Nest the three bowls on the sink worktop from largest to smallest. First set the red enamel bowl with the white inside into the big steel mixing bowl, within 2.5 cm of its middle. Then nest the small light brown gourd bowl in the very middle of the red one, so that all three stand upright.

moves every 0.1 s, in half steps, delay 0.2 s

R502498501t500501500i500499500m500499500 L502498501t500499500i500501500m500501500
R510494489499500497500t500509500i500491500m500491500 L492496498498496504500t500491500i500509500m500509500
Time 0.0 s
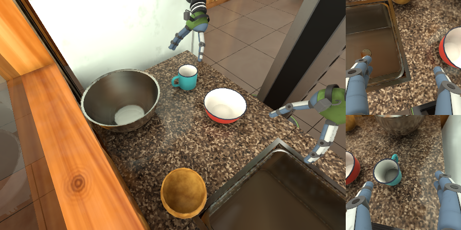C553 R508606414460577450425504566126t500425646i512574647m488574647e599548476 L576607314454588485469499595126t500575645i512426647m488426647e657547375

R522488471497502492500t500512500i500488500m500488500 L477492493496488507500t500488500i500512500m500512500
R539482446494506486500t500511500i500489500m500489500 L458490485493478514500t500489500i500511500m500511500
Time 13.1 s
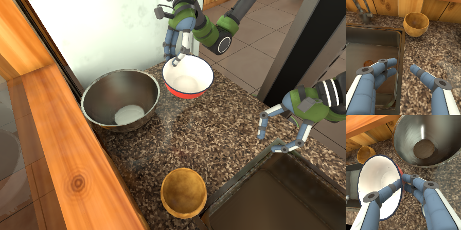C553 R494581366475585455442524578000t500491644i512505646m488505646e542606436 L558602307446574460440500580027t500523645i512478646m488478646e636627356

R365486491509504509500
R365494491509502509500
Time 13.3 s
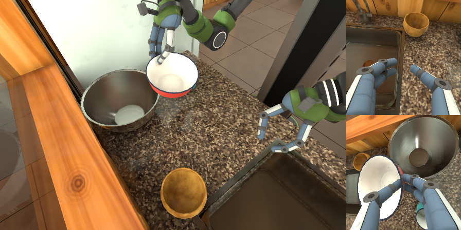C553 R483579365472586457442521579000t500491644i512505646m488505646e536599434 L558602307446574460440500580027t500523645i512478646m488478646e636627356

R374506491508502506500
R387516491505502507500
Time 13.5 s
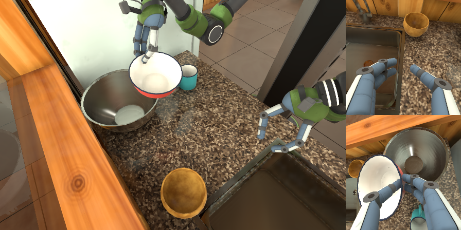C553 R471577364470587460442517580000t500491644i512505646m488505646e531592434 L558602307446574460440500580027t500523645i512478646m488478646e636627356

R412524495503502506500
R438528497
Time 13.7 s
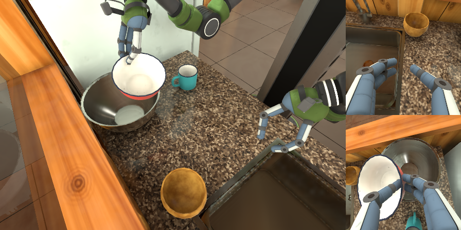C553 R460577364469587463442514581000t500491644i512505646m488505646e527584433 L558602307446574460440500580027t500523645i512478646m488478646e636627356

R464526499501502503500
R484520501
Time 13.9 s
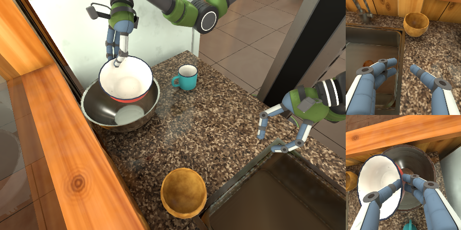C553 R452579363467587464443512581000t500491644i512505646m488505646e524579433 L558602307446574460440500580027t500523645i512478646m488478646e636627356

R496510500
hold
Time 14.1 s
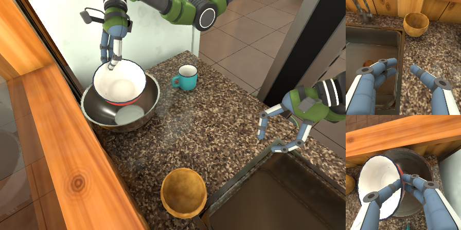C553 R448582363466587465443511581000t500491644i512505646m488505646e523577434 L558602307446574460440500580027t500523645i512478646m488478646e637627356

hold
hold
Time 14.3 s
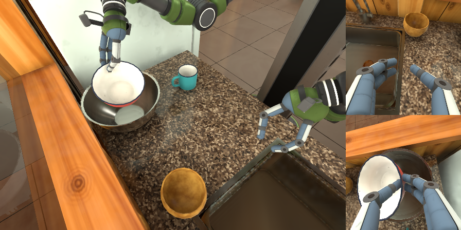C553 R447583363466587465443511582000t500491644i512505646m488505646e523577434 L558602307446574460440500580027t500523645i512478646m488478646e637627356

hold
hold
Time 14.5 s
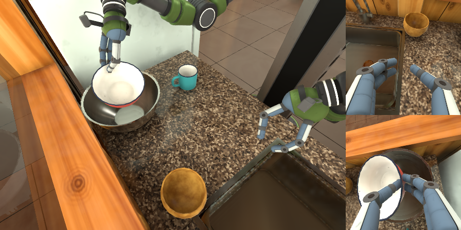C553 R447583363466587465443511582000t500491644i512505646m488505646e523577434 L558602307446574460440500580027t500523645i512478646m488478646e636627356

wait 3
R502522501500500500500
R502550501502500501500
R501576498504500502500
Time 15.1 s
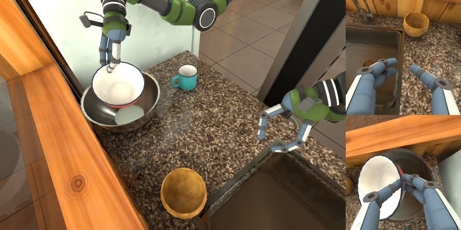C553 R447583363466587465443511582000t500491644i512505646m488505646e523577434 L558602307446574460440500580027t500523645i512478646m488478646e636627356

R497588496504500505500
R499594497510500507500
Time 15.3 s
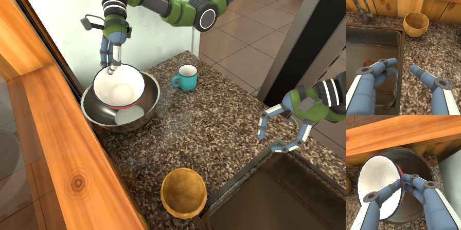C553 R447587363466587465443510582000t500491644i512505646m488505646e524579434 L558602307446574460440500580027t500523645i512478646m488478646e636627356

R501594498512500511500
R502588501516500513500
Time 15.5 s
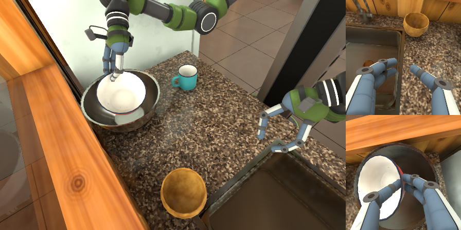C553 R446594362465588467443509582000t500491644i512505646m488505646e525582434 L558602307446574460440500580027t500523645i512478646m488478646e636627356

R501580503518500514500
R499570506518500514500
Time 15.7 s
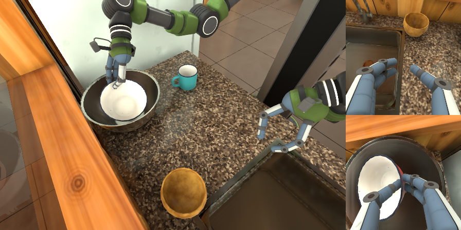C553 R446602362463588470443504582000t500491644i512505646m488505646e527585434 L558602307446574460440500580027t500523645i512478646m488478646e636627356

R498562508516500513500
R498552508513500509500
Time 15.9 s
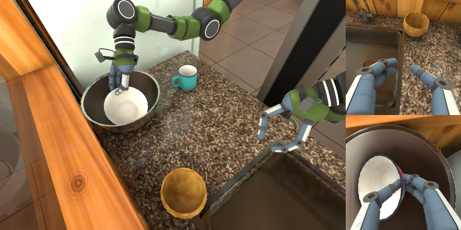C553 R446609362459587474443498582000t500491644i512505646m488505646e529588433 L558602307446574460440500580027t500523645i512478646m488478646e636627356

R498544508510500507500i500479489m500482491
R498532508
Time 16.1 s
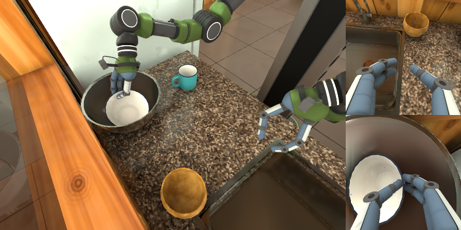C553 R445615363456587478443492582000t500492644i512506646m488505646e531590433 L558602307446574460440500580027t500523645i512478646m488478646e636627356

R499520506t500520489i500477487
R500510504504500502500
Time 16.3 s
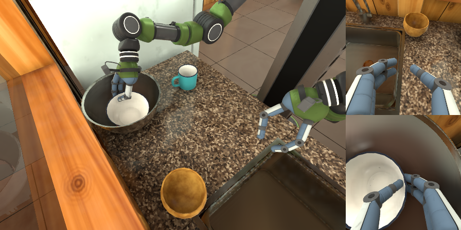C553 R445619363454587481444488582000t500492643i512507647m488504646e531592433 L558602307446574460440500580027t500523645i512478646m488478646e636627356

hold
hold
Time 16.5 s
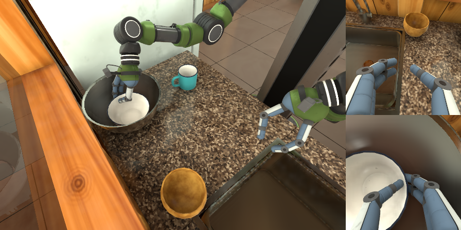C553 R445621364453586482444487582000t500493643i512507647m488504646e532592433 L558602307446574460440500580027t500523645i512478646m488478646e636627356

Rt500519490i500475486
hold
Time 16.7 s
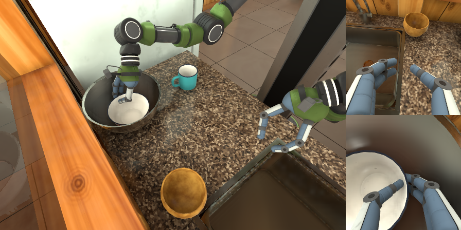C553 R445622364453587483444486581000t500493643i512507647m488504646e532592433 L558602307446574460440500580027t500523645i512478646m488478646e637627356

hold
Rt500510496i500487494m500491496
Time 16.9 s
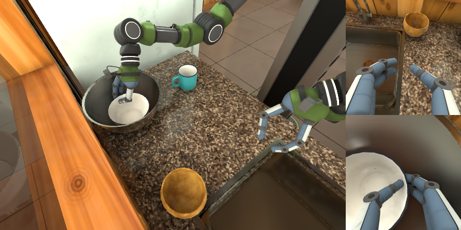C553 R445622364453587483444486581000t500493643i512507647m488504646e532592433 L558602307446574460440500580027t500523645i512478646m488478646e636627356

Rt500501500i500499500m500499500
Rt500498500i500501500m500501500
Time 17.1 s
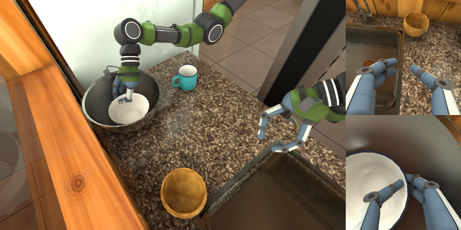C553 R445622364453587483444486581000t500493643i512507647m488504646e532592433 L558602307446574460440500580027t500523645i512478646m488478646e636627356

Rt500497500i500502500m500502500
Rt500496500i500503499m500503499
Rt500491501i500511499m500511500
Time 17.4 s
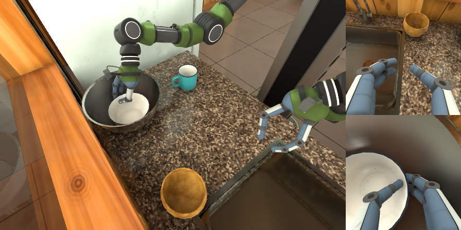C553 R445622364453587483444485581000t500491643i512510648m488506647e532592433 L558602307446574460440500580027t500523645i512478646m488478646e636627356

Rt500486502i500511499m500512500
Rt500491501i500508499
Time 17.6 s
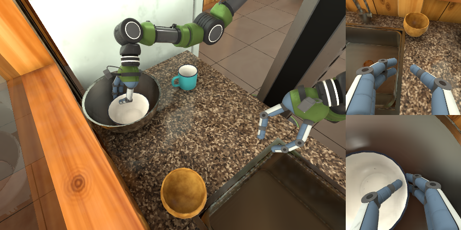C553 R445622364453587483444485581004t500489643i512511648m488508646e532592433 L558602307446574460440500580027t500523645i512478646m488478646e636627356

Rt500497501
hold
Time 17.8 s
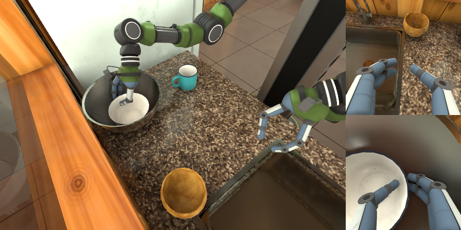C553 R445622364453587483444485581019t500481645i512518647m488516646e532592433 L558602307446574460440500580027t500523645i512478646m488478646e636627356

hold
hold
hold
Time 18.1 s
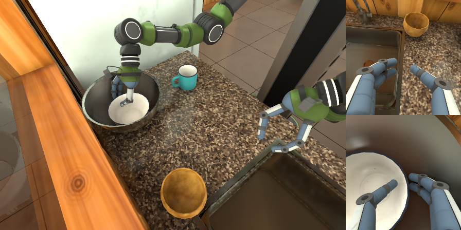C553 R445622364453587483444485581023t500480645i512520647m488519646e532592433 L558602307446574460440500580027t500523645i512478646m488478646e636627356

R503472504 L475496496498502499500
R506442505i500499500 L444496491498504499500
R516410513496502500500 L409494484498506499500
